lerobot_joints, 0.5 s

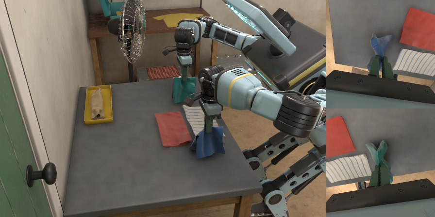R joints 140 53 -88 113 -76 98 -119, 477 -244 886, -1 2 -100, 0 -100 -2, 3. L joints 152 41 -103 111 109 -86 68, 483 170 886, 0 -2 -100, 0 -100 2, 9. Torso joints 252. Base. Camera 789 1066 1554, -13 -84 -53, -99 17 -2
{"right_j1.pos": 140.0, "right_j2.pos": 52.9, "right_j3.pos": -88.0, "right_j4.pos": 112.9, "right_j5.pos": -76.0, "right_j6.pos": 97.9, "right_j7.pos": -118.7, "right_grip.pos": 3, "left_j1.pos": 151.7, "left_j2.pos": 40.6, "left_j3.pos": -102.7, "left_j4.pos": 110.8, "left_j5.pos": 109.4, "left_j6.pos": -86.4, "left_j7.pos": 67.5, "left_grip.pos": 8, "t1.pos": 251.9, "forward.pos": 0.0, "left.pos": 0.0, "turn_left.pos": 0.0}

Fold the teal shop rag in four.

{"right_j1.pos": 134.3, "right_j2.pos": 62.3, "right_j3.pos": -86.5, "right_j4.pos": 113.8, "right_j5.pos": -75.6, "right_j6.pos": 90.8, "right_j7.pos": -127.5, "right_grip.pos": 4, "left_j1.pos": 146.7, "left_j2.pos": 51.3, "left_j3.pos": -102.0, "left_j4.pos": 114.2, "left_j5.pos": 107.7, "left_j6.pos": -79.9, "left_j7.pos": 60.9, "left_grip.pos": 6, "t1.pos": 251.9, "forward.pos": 0.0, "left.pos": -0.1, "turn_left.pos": 0.0}
